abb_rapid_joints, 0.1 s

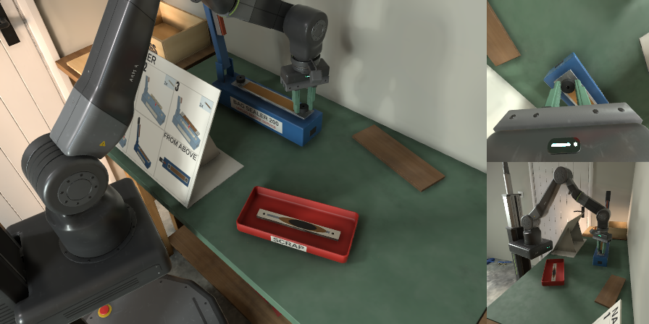R joints -13 50 71 0 59 118, 642 68 101, 0 0 -100, -97 25 0, 27. Torso joints 482. Base. Camera 144 -604 736, 29 64 -71, 87 -48 -7
MoveAbsJ [-13.0,50.3,71.0,0.0,58.6,117.5], vmax, fine, tool0;
g_MoveTo 26.8;
Set_torso [481.8];
Set_base [0.0,0.0,0.0];

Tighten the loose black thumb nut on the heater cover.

MoveAbsJ [-13.0,50.3,70.8,0.0,58.8,135.5], vmax, fine, tool0;
g_MoveTo 19.9;
